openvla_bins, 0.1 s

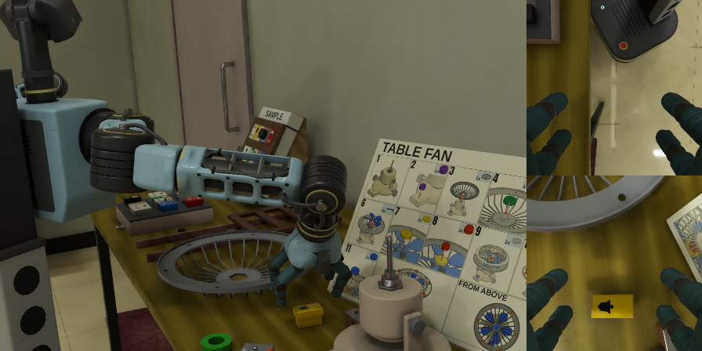R 71 183 1016, -7 76 65, 96 -12 24, 77, tips 19 -47 131, 19 47 131, -19 47 131, -19 -47 131. L -541 -32 1705, 17 99 -1, -91 15 -38, 78, tips 19 47 131, 19 -47 131, -19 -47 131, -19 47 131. Base. Camera 481, -6 -97 -23

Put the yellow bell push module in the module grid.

128 132 130 128 130 129 127 128 128 128 128 128 128 128 128 128 128 128 128 128 128 128 128 128 128 179 128 128 128 128 128 128 128 128 128 128 128 128 128 128 128
